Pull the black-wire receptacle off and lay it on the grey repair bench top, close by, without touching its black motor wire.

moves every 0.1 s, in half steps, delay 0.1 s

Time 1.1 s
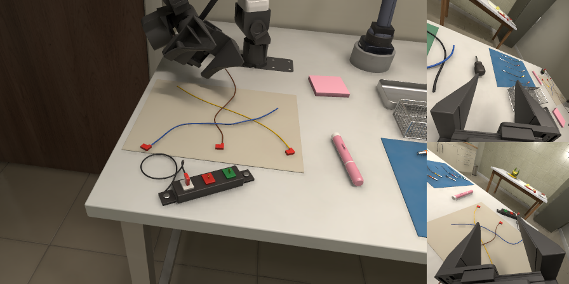C540 R511576397536520409428443459075 L684577377447529420418459540075

hold
R497498490497494510500
R492496477494484529500
R485490459488470549500
R484486443483458564500
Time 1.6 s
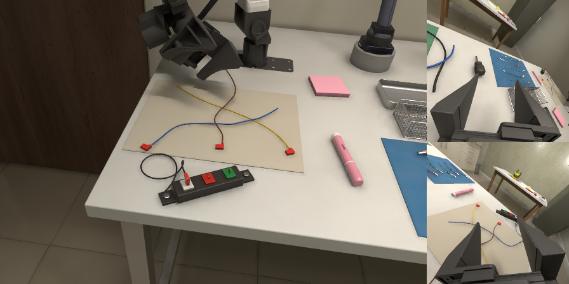C540 R511576395540521411436436456075 L684577377447529420418459540075

R481488433480450576500
R483494431480446578491
R483500433480446580500
R483502433480446582487
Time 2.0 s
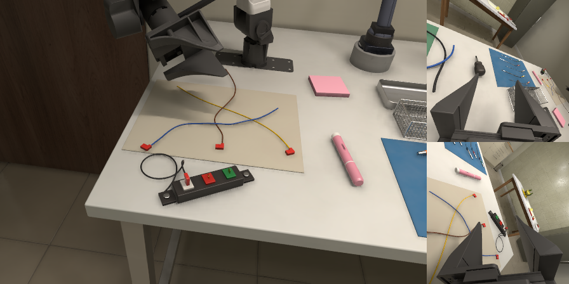C540 R507573383554532422488412455066 L684577377447529420418459540075

R481504431478448582500
R479508429478446582491
R477512430478448580500
R474514428480448580491
